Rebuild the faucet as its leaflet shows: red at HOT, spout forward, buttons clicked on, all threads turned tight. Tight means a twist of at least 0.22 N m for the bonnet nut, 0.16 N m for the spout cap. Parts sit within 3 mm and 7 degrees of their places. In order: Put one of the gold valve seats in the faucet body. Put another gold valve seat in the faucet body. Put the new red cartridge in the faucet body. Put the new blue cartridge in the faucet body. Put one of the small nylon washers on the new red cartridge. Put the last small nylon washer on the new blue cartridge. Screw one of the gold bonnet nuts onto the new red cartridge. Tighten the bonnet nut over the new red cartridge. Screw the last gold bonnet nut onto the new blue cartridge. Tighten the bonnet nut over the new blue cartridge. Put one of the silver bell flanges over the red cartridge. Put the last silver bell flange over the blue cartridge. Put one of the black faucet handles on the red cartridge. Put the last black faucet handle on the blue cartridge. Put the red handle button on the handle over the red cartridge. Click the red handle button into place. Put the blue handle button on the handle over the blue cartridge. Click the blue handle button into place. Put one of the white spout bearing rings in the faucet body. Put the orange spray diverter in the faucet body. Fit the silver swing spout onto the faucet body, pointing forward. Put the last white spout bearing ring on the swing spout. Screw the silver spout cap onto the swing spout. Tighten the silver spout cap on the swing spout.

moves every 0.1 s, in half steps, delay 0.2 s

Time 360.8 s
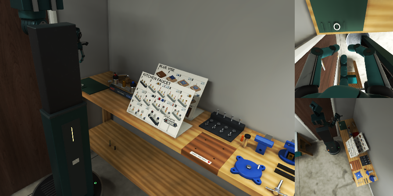C527 R376632664500600500526500404027t500478653i518511653m481511653e369624606

B472500500
B467500500
B462500500
B457500500
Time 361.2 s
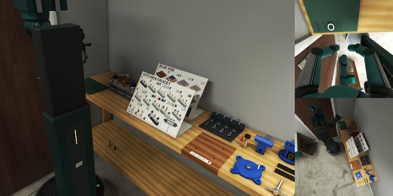C527 R385632656500600500526500404027t500478653i518511653m481511653e377624598

B453500500
B448500500
B444500500
B441500501
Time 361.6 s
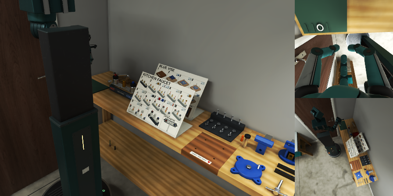C527 R399632643500600500526500404027t500478653i518511653m481511653e392624585

B438500501
B435500501
B432500500
B430500500
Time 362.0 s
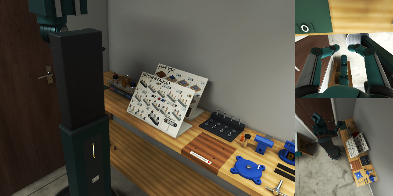C527 R419632626500600500526500404027t500478653i518511653m481511653e411624567

B428500500
B426500501
B424500501
B424500501
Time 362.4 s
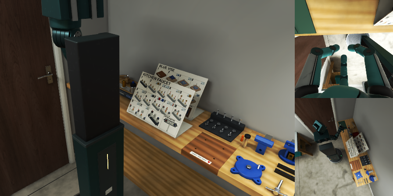C527 R441632605500600500527500404027t500478653i518511653m481511653e434624547

B424500500
B424500500
B423500500
B424500501
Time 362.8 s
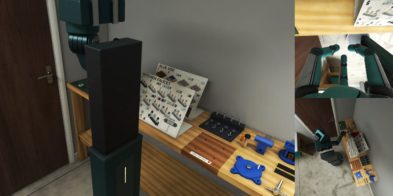C527 R466632584500600500527500404027t500478653i518511653m481511653e458624526

B425500501
B427500501
B429500500
B431500500
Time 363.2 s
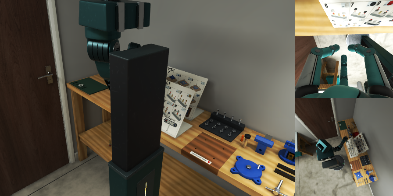C527 R489632562500600500527500404027t500478653i518511653m481511653e482624505

B433500500
B436500501
B439500501
B443500500
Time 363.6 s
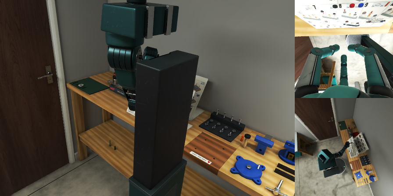C527 R511632544500600500527500404027t500478653i518511653m481511653e503624486

B447500500
B451500500
B455500501
B459500500
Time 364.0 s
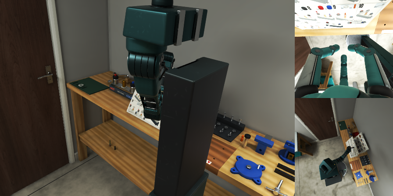C527 R528632528500600500527500404027t500478653i518511653m481511653e520624470

B464500500
B469500500
B474500500
B479500500
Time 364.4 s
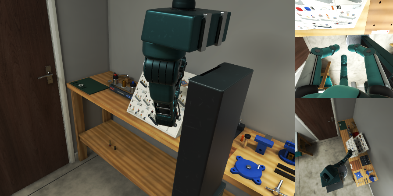C527 R540632518500600500527500404027t500478653i518511653m481511653e532624460

B485500500
B490500500
hold
B499500497
